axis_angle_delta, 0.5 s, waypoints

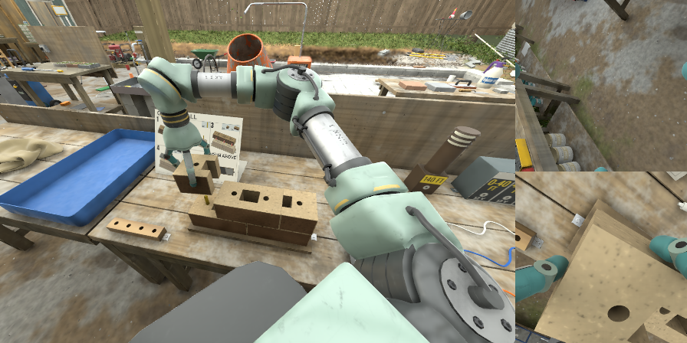R 535 -97 1034, -1 0 -100, -64 -77 1, 89, tips 0 -40 146, 55 22 147, -54 23 147. L 375 571 1166, 67 47 -57, 37 -88 -29, 142, tips 0 82 146, 71 -41 147, -71 -41 147. Base. Head -33 41. Camera 99 -45 1373, 63 -41 -66, -54 -84 0

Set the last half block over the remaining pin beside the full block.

right position: 0.0 2.6 -1.5; rotation: -0.01 0.03 -1.00 4.1; gripper: 7.4; thumb: 0.0 1.1 -0.3; index: -4.7 -1.3 -1.0; middle: 4.8 -1.2 -1.0
left position: -0.1 0.0 0.0; rotation: 0.61 -0.78 -0.15 0.2; thumb: 0.0 0.1 0.0; index: -0.1 0.1 0.0; middle: 0.0 0.0 0.0
base: 0.0 0.0 0.0
head: 0.1 0.0
